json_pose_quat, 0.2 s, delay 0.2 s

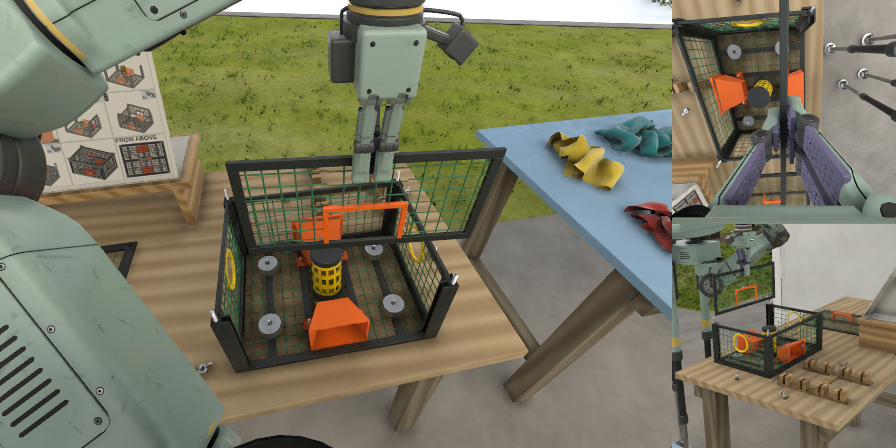R 504 -199 341, 1 0 -100, -95 31 0, 5. Base. Head -24 44. Camera 231 -33 551, 66 -29 -69, -41 -91 0
{"arm": {"position": [0.504, -0.199, 0.341], "rotation": [0.003, -0.587, 0.809, -0.001], "gripper": 0.005}, "base": [0.000, 0.000, 0.000], "head": [-0.420, 0.766]}

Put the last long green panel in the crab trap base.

{"arm": {"position": [0.504, -0.200, 0.342], "rotation": [0.003, -0.587, 0.809, 0.000], "gripper": 0.000}, "base": [-0.062, 0.019, 0.083], "head": [-0.422, 0.766]}
